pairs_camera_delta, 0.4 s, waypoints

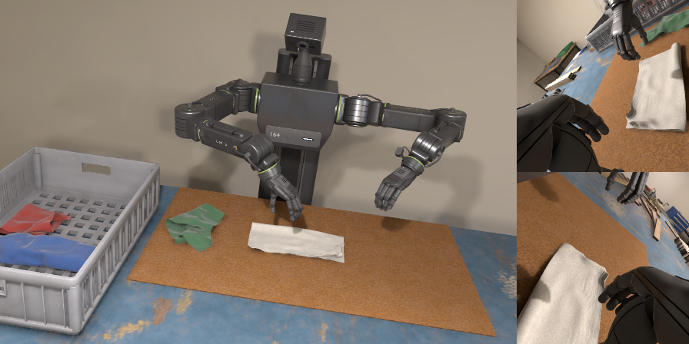R 72 114 1479, -11 90 41, 93 24 -27, 51, tips 12 7 104, 18 71 105, 3 71 105, -10 72 102, -23 74 92. L 359 90 1484, -21 92 33, 76 -6 65, 40, tips 13 -13 104, 17 -65 105, 4 -66 105, -11 -66 102, -23 -67 91. Base. Camera 807, 10 -90 -41

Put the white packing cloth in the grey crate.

R: position x=+39 y=+40 z=+21 rotation rx=+1.1 ry=-11.7 rz=-5.5 thumb thumb_x=+0 thumb_y=+0 thumb_z=+0 index index_x=+0 index_y=+0 index_z=+0 middle middle_x=+0 middle_y=+0 middle_z=+0 ring ring_x=+0 ring_y=+0 ring_z=+0 little little_x=+0 little_y=+0 little_z=+0 | L: position x=+0 y=+0 z=+0 grip=+1 thumb thumb_x=+0 thumb_y=+0 thumb_z=+0 index index_x=+0 index_y=+0 index_z=+0 middle middle_x=+0 middle_y=+0 middle_z=+0 ring ring_x=+0 ring_y=+0 ring_z=+0 little little_x=+0 little_y=+0 little_z=+0 | base forward=+0 left=+0 turn_left=+0.0
